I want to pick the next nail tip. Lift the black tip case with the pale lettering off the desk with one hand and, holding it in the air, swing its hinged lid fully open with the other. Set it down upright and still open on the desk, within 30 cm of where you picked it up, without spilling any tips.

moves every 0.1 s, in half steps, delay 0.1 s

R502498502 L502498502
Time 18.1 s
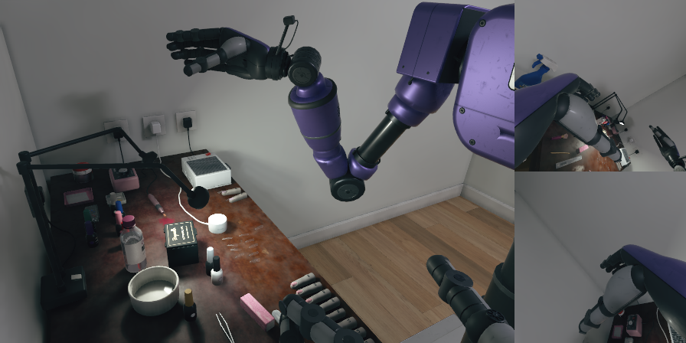C528 R450542507407512464462477590168t526482716i537682718m507683719r478684713l451681680e584649529 L534576326466499594594496534168t526518716i537318718m507317719r478316713l451319680e692648280

Li499500500m500503500
Li496500500m500534497r500518502l500504502
Li493500499m501577474r501572489l503539511
Li492500499m503592433r503602448l510593492
Li494499499m503564427r504583408l513604443
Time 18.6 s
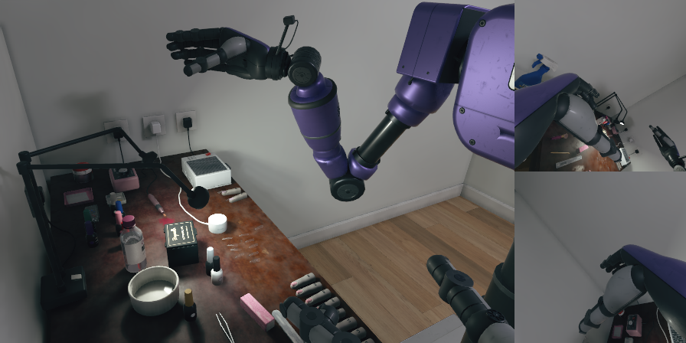C528 R450542507407512464462477590168t526482716i537682718m507683719r478684713l451681680e583649529 L534576326466499594594496534143t526519716i531318718m508381702r478371708l453348690e692648280

Lm503525450r504537427l508563421
Li499500500r501506467l502515441
Lm501501490l500498479
R502498502 Lm500500492r500500496l501500496
Ll501500497
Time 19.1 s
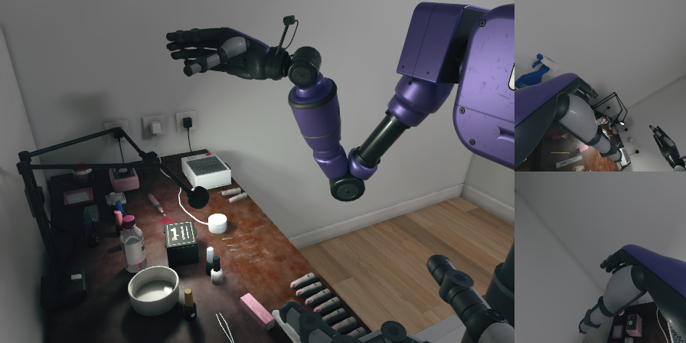C528 R450542507407512464462477590168t526482716i537682718m507683719r478684713l451681680e584649529 L534576326466499594594496534122t526519716i527317717m511424633r482431623l463433609e692648280

Lr500500496
Lr500500497l501499497
Ri501500500m501500500r500486502l500497501 Lr500499497
Ri503500500m502500500r500435492l503465511 Ll500499498
Ri504500500m503500500r503393446l509412496 Lr500499498
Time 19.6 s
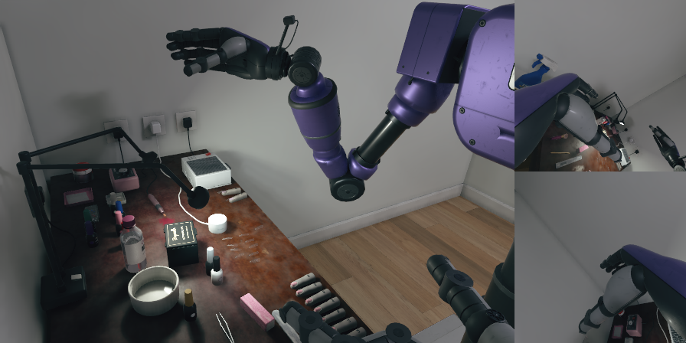C528 R450542507407512464462477590168t526482716i537682718m508683719r478673714l451677682e583649529 L534576326466499594594496534122t526519716i527317717m511424630r483431617l463433606e692648280

Rm503500500r504413412l513395448
Rr503462420l508435419
Rl502481437
Rr501500489l500501477
Rr501500496
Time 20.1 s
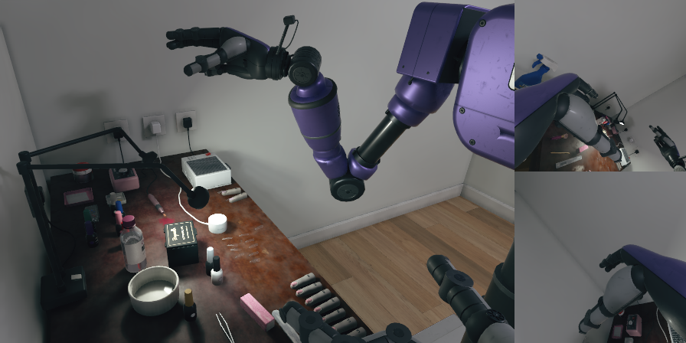C528 R450542507407512464462477590168t526481716i541682718m511683719r482570619l462567610e583649529 L534576326466499594594496534122t526519716i527317717m511424630r483430616l463432604e692648280

Rl501500497
Rl501500497
R498506500t500507502i500489501m500492500l501501495 Lt500493501i500515502
R487522499t500512502i500485501m500488500 Lt500488501i500519502
R478544495i501487500m500488500l500501498 Lt500487501i500516501
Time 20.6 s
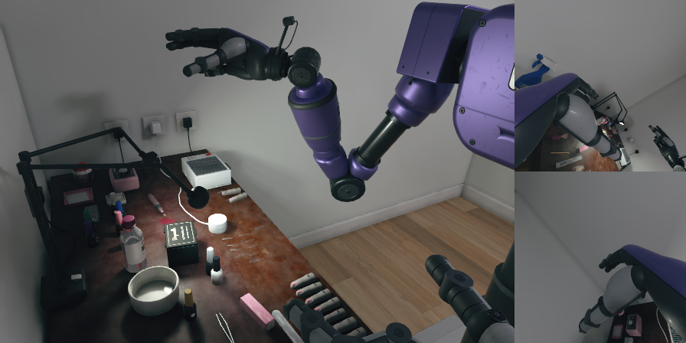C528 R450543506407512464462477590165t526485717i541674720m511678719r483570616l463568605e584649528 L534576326466499594594496534112t526514717i527328719m511424630r483430616l463432604e692648280

R470564486500500498500t500511500i501489500m500488500e528518471 Lt500487500i500512500
R470576476499502494500t500509499i500495500m500489500e526520461 Lt500487500i500512500
R477584462498502490500t500509499i500496500m500495500e520520444 Lt500488500i500512500
R490582449495502487500t500503500m500496500e513518433 Lt500487500i500512500
R502580438496504481500t500502500i500498500e502512428 Lt500488500i500505500
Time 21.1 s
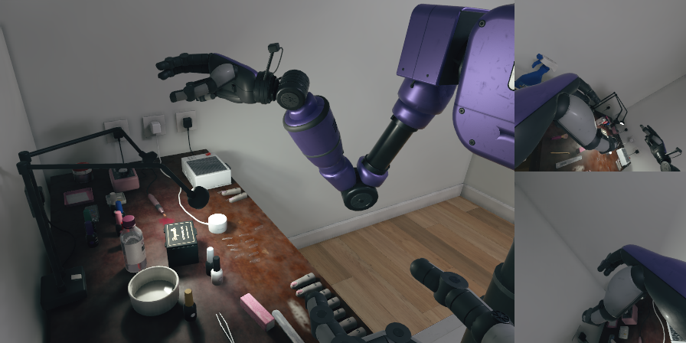C528 R442563500408517465462480590132t527503718i542661719m511662719r483570616l462568604e593654522 L534576326466499594594496534080t527493718i527350719m511424630r483430616l463432604e692648280

R513572433497504476500e490506430 Lt499500500
R523566429498502474500e473496471 Lt500493500i500509500m500500498r500499498l501499498
R529566428498500472500e467494481 Lt500498500i500502500m500499500r500500499l501500500
R533564429500500471500e463490484 Lt500495500m500500501
R536560426500498471500e459486491 Lt500498500r500500501
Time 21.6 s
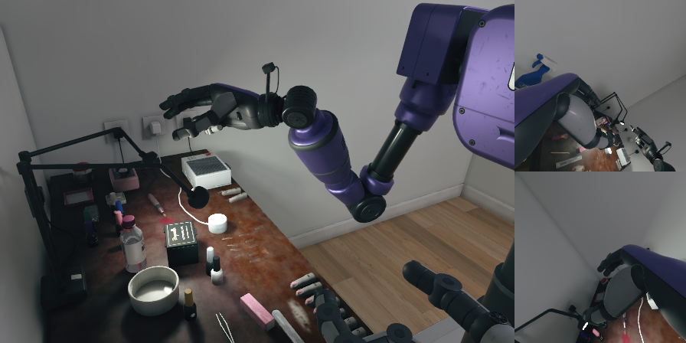C528 R447583481411534469464491593130t527504718i542660719m511660719r483570616l462568604e594657509 L534576326466499594594496534066t526483718i527358719m511424629r483430615l463432604e692648280

R541558429502500471500e458488477
R542562431501498469500e449482483
R540564431503498467500i500501500e450484477
R539564438504500464500e457488448
R537570438504500462500e469490427
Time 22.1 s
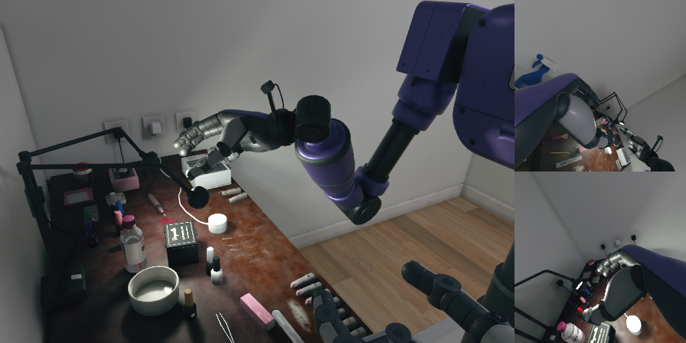C528 R459602462421555474468499595130t527504718i542660719m511660719r483570616l462568604e588656503 L534576326466499594594496534065t526481718i527356719m511424630r483430616l463432604e692648280

R534574443504502464500e477492427
R527580449503502467500e487494435
R521584456502502473500e499498451
R509578467502500483500e512502473
R499566478500498490500e516504488
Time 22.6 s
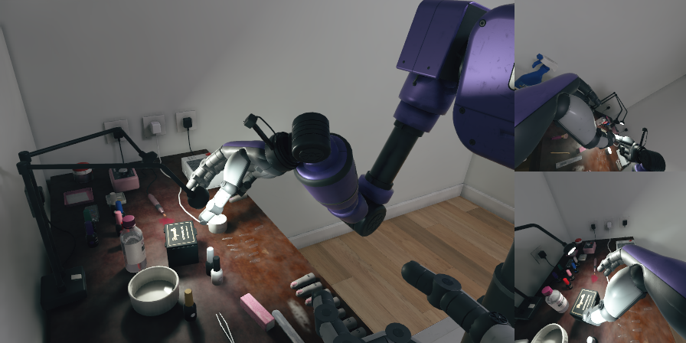C528 R467625448436574479473504596130t527504718i542660719m511660719r483570616l462568604e587655488 L534576326466499594594496534065t526481718i527356719m511424630r483430616l463432604e692648280

R489548488e507502496
R491528496
R496510501
hold
hold
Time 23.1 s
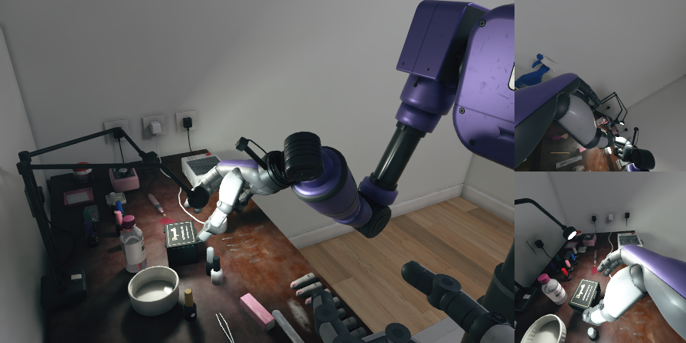C528 R465634446438576478472505596130t527504718i542660719m511660719r483570616l462568604e591657487 L534576326466499594594496534065t526481718i527356719m511424630r483430616l463432604e692648280

hold
hold
hold
R502496502 L504496501
hold
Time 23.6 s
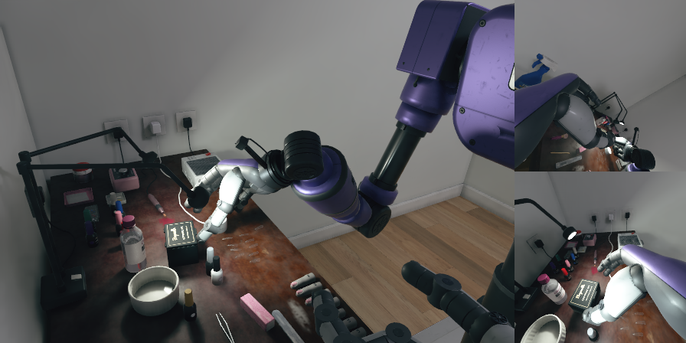C528 R465634446439576478472505596130t527504718i542660719m511660719r483570616l462568604e591657488 L534576326466499594594496534065t526481718i527356719m511424630r483430616l463432604e692648280

R502496502
L502498502
hold
R502498500t499504500i500497500m500497500
R493504495t499505500i500495500m500495500
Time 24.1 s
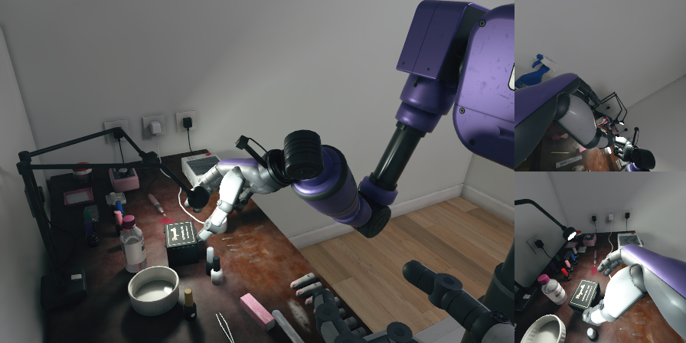C528 R465634446439576478472505596130t527504718i542660719m511660719r483570616l462568604e591657487 L535576326466499594594496534065t526481718i527356719m511424630r483430616l463432604e692648280

R481512488502500502500t500505500i500495500m500495500 L502498502
R470524484t500502500i500499500m500499500
R465530481502498502500t501511500i500495500m500495499r500501497l501501497
R468530485t500503500i500498500m500498500r499500500l501500500e487494495
R475528489t500510500i500494500m500494500r500501497l501500497e487496497
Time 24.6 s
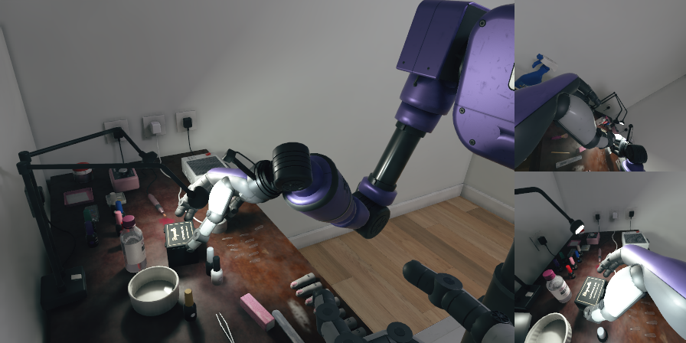C528 R458640442439576479471503596113t527514718i541653719m511653719r483571614l463569603e589656486 L535576326466499594594496534065t526481718i527356719m511424630r483430616l463432604e692648280

R482520494t499495500i500501500m500501501r500500502l500500502e491496496
R489514496t500495500m500502500e492498494
R493506506l500500502e491496498
R495504513
R494498520
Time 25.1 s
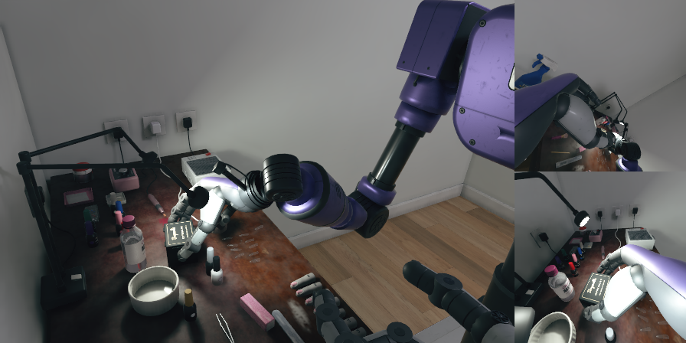C528 R453645441438576479471503596117t526511718i541653719m511654719r483571616l462569604e588656486 L535576326466499594594496534065t526481718i527356719m511424630r483430616l463432604e692648280

R496498519
R498498519
R498498517
R504500509502502500500
R510502500504504499500
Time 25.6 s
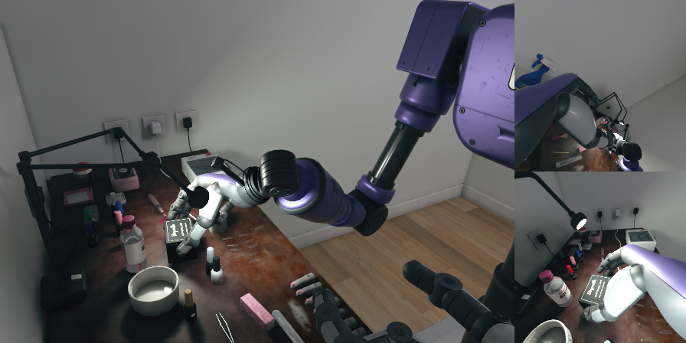C528 R452645446439576478471503596117t526510718i541653719m511654719r483571616l462569604e589656489 L535576326466499594594496534065t526481718i527356719m511424630r483430616l463432604e692648280

R519506496504504499500
R524510497504504499500
R520510499503502497500
R514506497503502497500e488496492
R508502498503502497500
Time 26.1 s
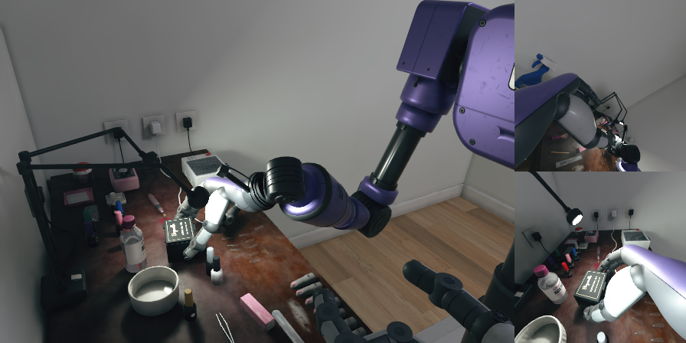C528 R457647445439577483474500596117t526510718i541653719m511654719r483571616l462569604e591657488 L535576326466499594594496534065t526481718i527356719m511424630r483430616l463432604e692648280

hold
hold
Rt500504500i500497500m500497500 L501502512496502501500
Rt500513500i500488500m500488500 L500506525493504504500
Ri500488500m500488500 L498508537487506505500
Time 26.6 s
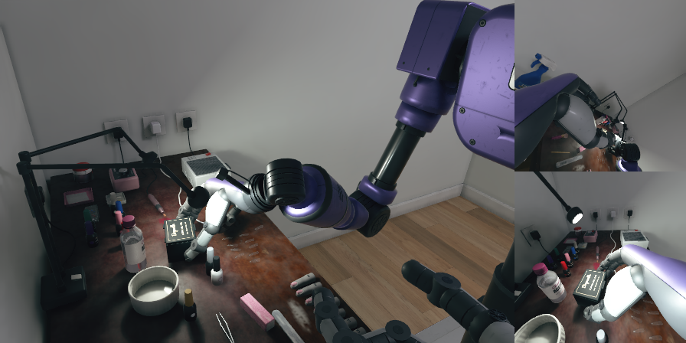C528 R457648445440578484474500597113t527512718i541651719m511652719r483571616l462569604e590656488 L535577328467501594594497533065t526481718i527356719m511424630r483430616l463432604e692648279

Rt500511500i500488500m500488500 L498510546483508506500
Rt500504500i500498500m500499500r500500499 L499508549481510508500
Rt501519499i499493500m500493499r500500495l501500496 L499510551481510508500
Rt502533496i499487499m500487497 L499508549481510506500e460492497
Rt502536495i499483498m500484496r500500495l501501496 L499508549479510507500
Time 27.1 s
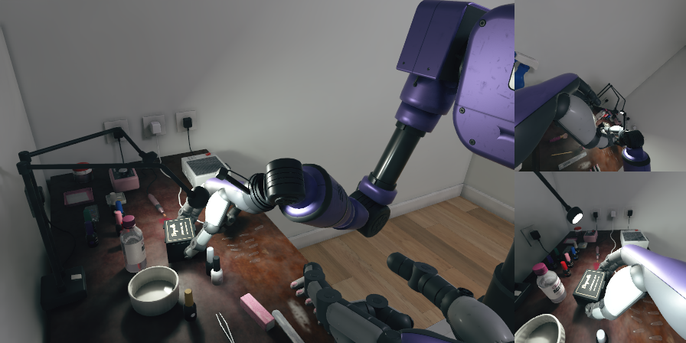C528 R457648445440578484474500597097t526520718i541643720m511644719r483570613l463569602e590656488 L534581340475514596597509524065t526481718i527356719m511424630r483430616l463432604e687646278

Rt502538495i498480498m500481496r500500495l501501496 L499506549479510507500
R502496502r500501495l501501496 L498506546479508509500
R504488501r500501495l501501496 L498506546479508509500
R504478501t502538494r499501495l501501496 L499504548479510507500
R505462503t503538494r499501495l500501496 L497504548479510507500
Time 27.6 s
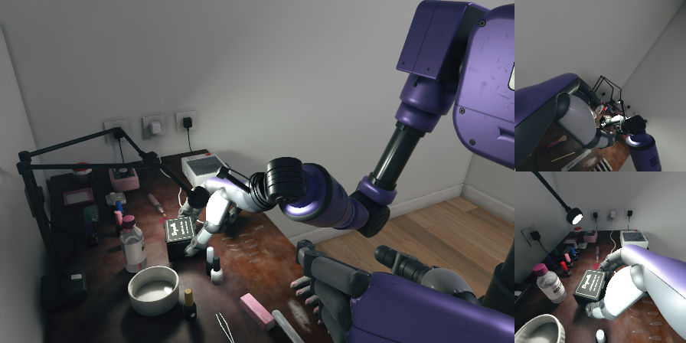C528 R457646445440578484474500597096t526521718i541643720m511643719r483571605l463570595e590656488 L534584353482530594597520512065t526481718i527356719m511424630r483430616l463432604e678643275

R508448508500498500500r499501495l500501496 L497506548479508507500e453484501
R514438515500490500500 L498506552479508507500e452486505
R517438523500482500500r500502497l500501497 L498504554479508507500
R516454525500474500500e488498548 L496504554479508507500
R515472521500468500500r500503498l500501499e500502564 L494506555479508507500
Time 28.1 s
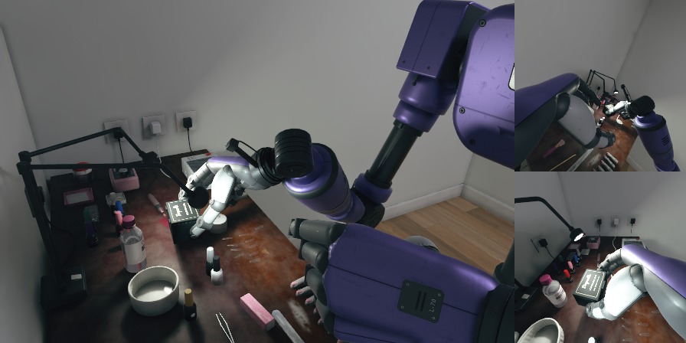C528 R461632448442578479465500594096t526521718i541643720m511643719r483572599l462572590e586655490 L533588367488547587596527498065t526481718i527356719m511424630r483430616l463432604e667639274

R513484520498466502500e512504569 L494506555479508507500
R514490517498466502500e516502570 L495504557479508507500
R516492515500466502500 L495504557479508507500
R516492515500466502500 L493504557479508507500
R516492515498466502500 L493504557479508507500
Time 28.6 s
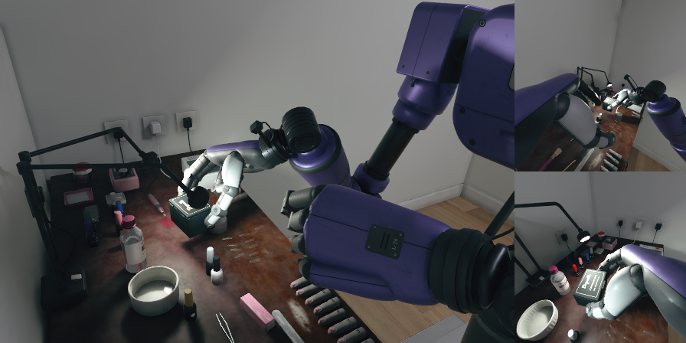C528 R464629451452579461436500577096t526521718i541643720m511643719r483574598l461573589e590656509 L531591381493563577594530484065t526481718i527356719m511424630r483430616l463432604e654633275

R518494514498466502500 L493502559479510507500e440474518
R519494512498468502500 L493504559479510507500e441472520
R521494512498468502500 L491504559479508507500e441456501
R521494510500468502500 L489504558479508505500e439438483
R523494509500468500500 L489500558481508506500e436428480
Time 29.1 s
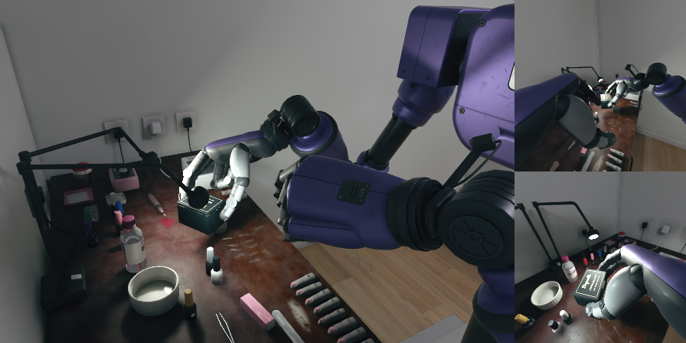C528 R470628453468578447414500552096t526521718i541643720m511643719r483574598l461573589e596653530 L528594396496578563590530469065t526481718i527356719m511424630r483430616l463432604e638624277

R523496509498466500500 L488500556481508506500e436424482
R525494509498466500500 L488502556481508504500e438422488
R524494507498468500500 L488500556481508504500e437418496
R526494504498468500500 L488500554481508504500e438414500
R525494502498466500500e491472551 L485500553481508504500e440412506
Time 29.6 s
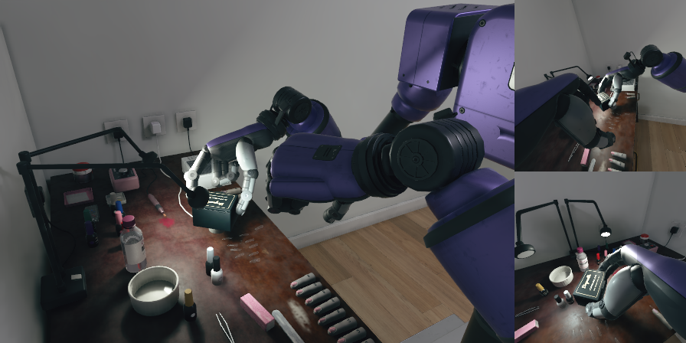C528 R477627453487579440402500521096t526521718i541643720m511643719r483575598l461573589e599646549 L524596410498589546586525455065t526481718i527356719m511424630r483430616l463432604e619601274

R527492502498466500500e486470546 L485500551481510504500e441410511
R527492502498468500500e482472539 L485498551481510504500e445412519
R527494500498468500500 L483498549481508504500e450430534
R526494498498468500500 L482498547481508504500
R528494496498466500500 L482500547482510504500
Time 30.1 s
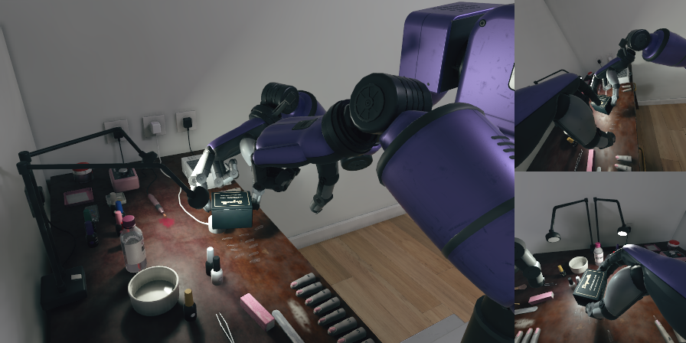C528 R486626452507579439401499487096t526521718i541643720m511643719r483575598l461573589e598638563 L520598422500596527580516442065t526481718i527356719m511424630r483430616l463432604e601576281

R531494493498466498500 L482500545482510504500
R535494492498468498500t504538494m499481496r499501499 L480500546481510504500e463440552
R537496490498472500500 L476502549481510504500e463418552
R538502487498476500500 L475502551482510504500e467418555
R538508485498484498500 L474506547487508505500e474428555
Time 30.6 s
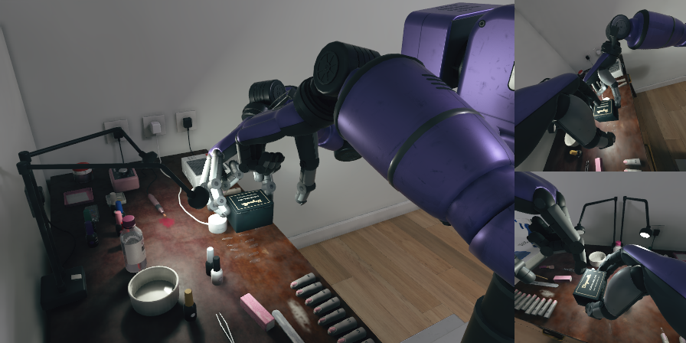C528 R496625449525579443409499458096t527521718i541643720m510643719r482575598l461573589e593632569 L513600433502600507573504431065t526481718i527356719m511424630r483430616l463432604e590557297

R532510489498492498500 L472508541491504504500e482444547
R519506494498496498500 L479508532497502505500e489468533
L488506521501500506500e495488515
L494504512e501502496
Le502514491
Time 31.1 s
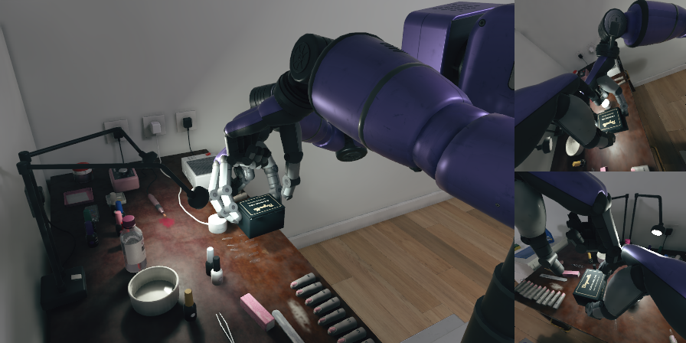C528 R501627447530578445412499452096t527521718i541643720m510643719r482575598l461573589e594632569 L508603441501600498569498428065t526481718i527356719m511424630r483430616l463432604e584540311

hold
hold
L501510504500500500500e500498500
L497524507498500498500e498484509
L496536509495500497500e496498519
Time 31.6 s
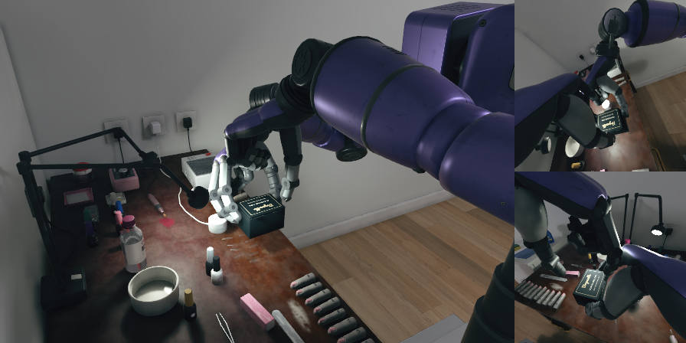C528 R501627447530578445412499452096t527521718i541643720m510643719r482575598l461573589e594632569 L507605442500600499570499428065t526481718i527356719m511424630r483430616l463432604e585538310

L498544511493500497500
L500550508494500499500
L499550506496500499500
L501538504
L502524502
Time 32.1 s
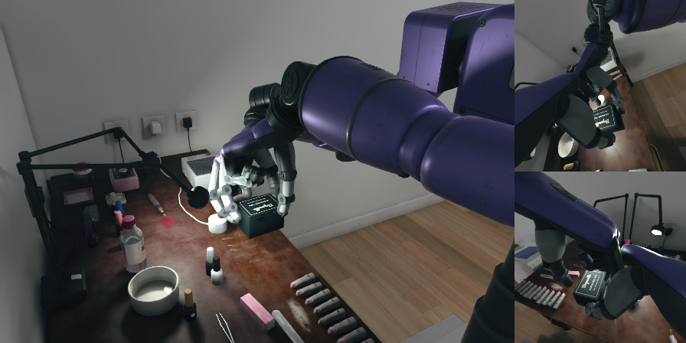C528 R501627447530578445412499452096t527521718i541643720m510643719r482575598l461573589e594632569 L506618444504600494569493428065t526481718i527356719m511424630r483430616l463432604e583539316

L504512499
L504506499
Rt502538495i499480498 L502502502
hold
hold
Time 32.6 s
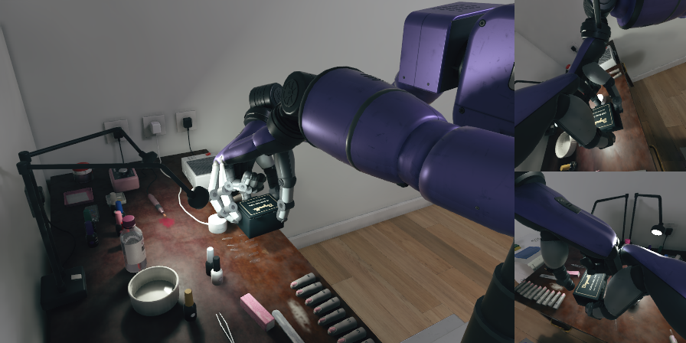C528 R501627447530578444412499452096t527521718i541643720m510643719r482575598l461573589e594632569 L506621444503600494569494428065t526481718i527356719m511424630r483430616l463432604e583541316

hold
Lt500491500i500508500
Lt500488500i500512500
Lt500488500i500512500
Lt500490500i500512500
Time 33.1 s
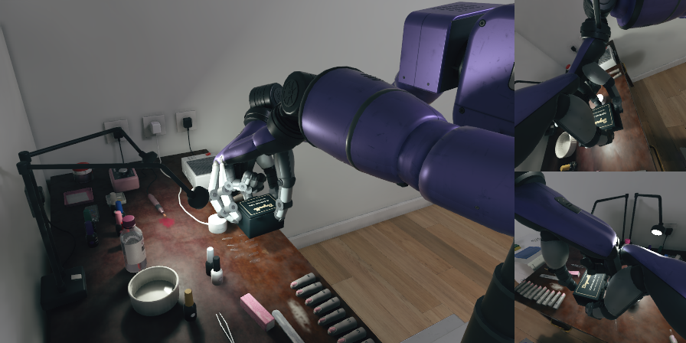C528 R501627447530578444412499452096t527521718i541643720m510643719r482575598l461573589e594632569 L506621444503600494569494428051t526471718i527366719m511424630r483430616l463432604e583541316

Lt500502500i499500500
Lt501490498i501512498m500500497r500500497l500499498
Lt502475495i503525495m500501494r500500495l501500495
Lt502465493i504534492r500500495l501499495
Lm500500494r500500495l501499496
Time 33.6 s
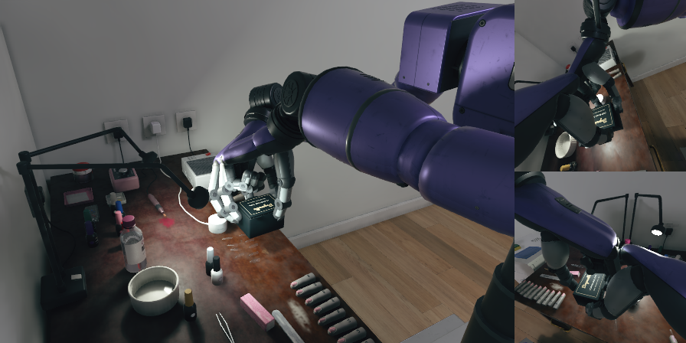C528 R501627447530578445412499452096t526521718i541643720m511643719r482575598l461573589e594632569 L506621444503600494569494428046t527469717i527369719m511425626r483430612l463431601e583541316

Lt502464493i503537492m500500494r500499495l501499496
L504496499502498502500i504537492m500500494r500499495l501499496
L506494499505498503500m500500495r500499495l500499496
L505492497510498506500m500500495r499499495l500499496
L505490497512500508500m501500495r499499495l500499496
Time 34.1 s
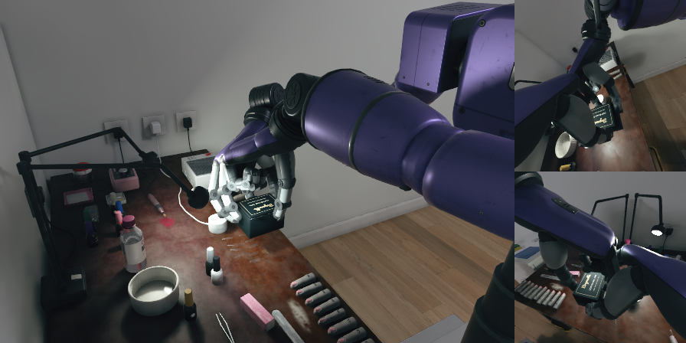C528 R501627447530578444413499451096t526521718i541642720m511643719r482575598l461573589e594632569 L506621444501600497570497429045t526468717i527370719m511424617r483429604l463429594e584542314

L505488497514500509500m500499496r499499496l500499496
L505486497516500509500m500498497r500498497l500499497
L505486495519500510500
L505484495521500510500t504463492i503536491m500498498r499497498l500499499
L505484493521500512500
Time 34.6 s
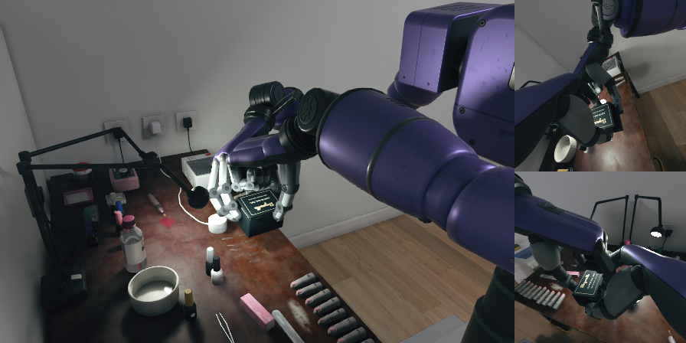C528 R501626447530578445413499451095t527521718i542642720m511642718r482575598l461573589e593631570 L507620443494599510569512429046t525468717i528371720m511423611r483427599l462428589e587547303

L505482493521498512500
L505490495516498509500t505461492i503531492r500499499
L502492498t505461491i503528493
L503498503504500499500t503470494i500510499r500499499
Lt503476495i500503500m500499500
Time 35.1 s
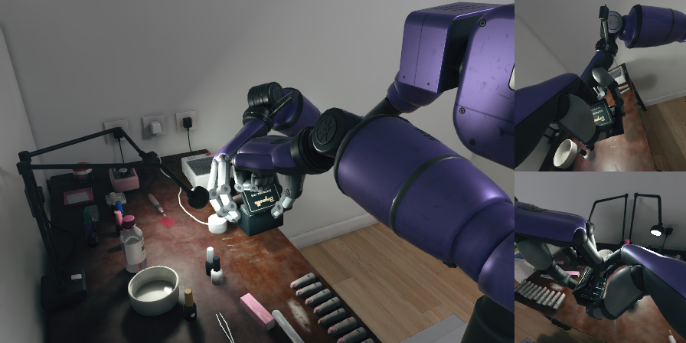C528 R501626448531577444413500452096t525521718i541643719m510643719r482575598l461573589e593632569 L507617442486596523568526431026t527460717i529394715m511422609r482425598l461427589e591556292

L501498504t503483497i499498501m500499499r499499499l501500499
L505494495502500500500t502491498i500500501r500499499
L512488483509500504500t500499500i500502499m500501500r500501500l500500501
L518480471514498507500t500502500i501502499l500500501
L523474464513498505500t500503500i501500499
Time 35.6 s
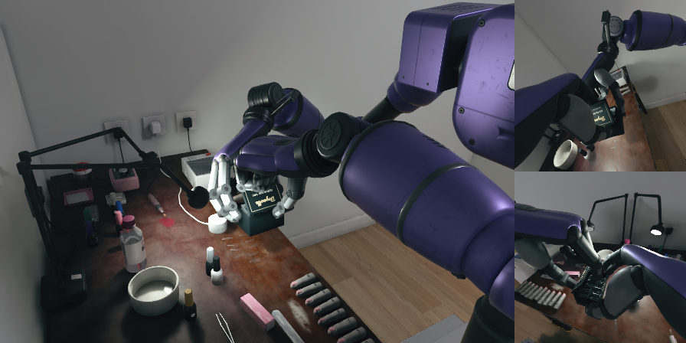C528 R501626447531577444413500452096t527521718i541642719m510643719r482575598l461573589e593632569 L508615440484595527567531432029t526462717i528391716m511421609r483425598l461427589e593558289

L526470461511500504500t500504500i500497500r500499500
L529474458509502502500t500507500i499488501m500501505r500501503l501501502
L532480454506502501500t500505500i498484502m500503512r500505506l502504508
L534488451504502499500i498485503m500503513r500503510l501502506
L532498454502502498500i499491502m500500511r500501506l502502510
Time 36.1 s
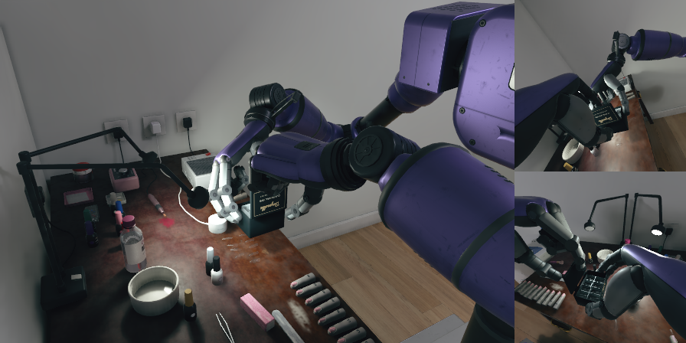C528 R501627447530578444412499452096t527521718i541642720m510643719r482575598l461573589e594632569 L514607429478590536565542437041t526468717i527377718m511425618r483429603l462430594e603564273

L529506458502502498500i499495501m500499508r500500504l501501507
L525510466502502498500m500499506r500500504l501502507
L519512475t500499500i500498500l500500503
L512504489r500500504l501500502
L503490503m500500501r500500504
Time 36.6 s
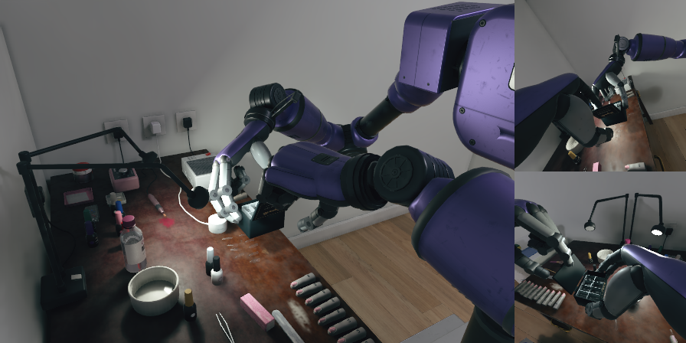C528 R501627447530578445412499452096t527521718i541642720m510642719r482575598l461573589e594632569 L520608419477589539565544438046t526468717i526367719m511424629r483429611l462431604e611567261

R501496504500500500500 L500464508i500502500
L500438508r500500502e485458506
L501440506e488464503
L503468503e492478502
L503496503e498496500
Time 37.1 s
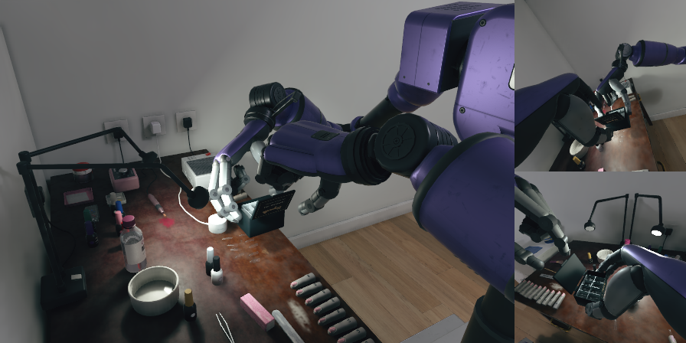C528 R501627447530578445412499452096t527521718i541642720m510642719r482575598l461573589e593632570 L519597420479590538565542437045t526468717i527369719m511424630r483430615l463431604e609560262

Le502504500
hold
L508494492502498502500t500508500i500492500
L514486478504494501500t500517500i500483500
R497494503 L519476457509490504500t500524500i500477500
